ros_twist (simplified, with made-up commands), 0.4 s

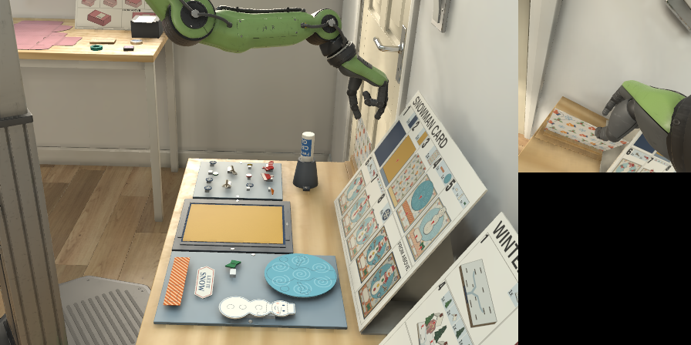R 594 -449 168, 3 -6 -100, 77 -64 6, 16, tips 15 25 125, 15 69 126, 6 43 74, -10 40 66. Base. Camera -287 -1383 645, 48 75 -45, 85 -53 2

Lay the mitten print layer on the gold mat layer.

twist: {linear: {x: 0.000, y: 0.000, z: 0.000}, angular: {x: 0.00, y: 0.00, z: 0.00}}
gripper: {position: 0.016}
thumb: {thumb_x: 0.000, thumb_y: 0.000, thumb_z: 0.000}
index: {index_x: 0.000, index_y: 0.000, index_z: 0.000}
middle: {middle_x: 0.000, middle_y: 0.000, middle_z: 0.000}
ring: {ring_x: 0.000, ring_y: 0.000, ring_z: 0.000}
cmd_vel: {linear: {x: -0.001, y: 0.000}, angular: {z: -0.007}}
